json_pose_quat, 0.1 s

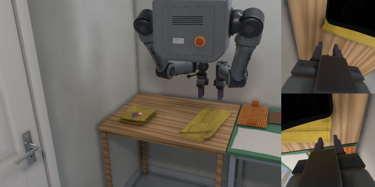R 521 -64 111, 0 0 -100, 100 0 0, 37. L 521 65 111, 0 0 -100, -100 0 0, 38. Base. Camera -1306 -331 841, 85 39 -36, 40 -91 -5
{"right": {"position": [0.521, -0.064, 0.111], "rotation": [0.001, -0.708, -0.706, 0.001], "gripper": 0.037}, "left": {"position": [0.521, 0.065, 0.111], "rotation": [0.001, -0.708, 0.706, 0.003], "gripper": 0.038}, "base": [0.000, 0.000, 0.000]}

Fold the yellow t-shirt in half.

{"right": {"rotation": [0.000, -0.708, -0.706, 0.001]}, "left": {"rotation": [0.001, -0.709, 0.706, 0.001]}, "base": [-0.003, 0.021, -0.082]}
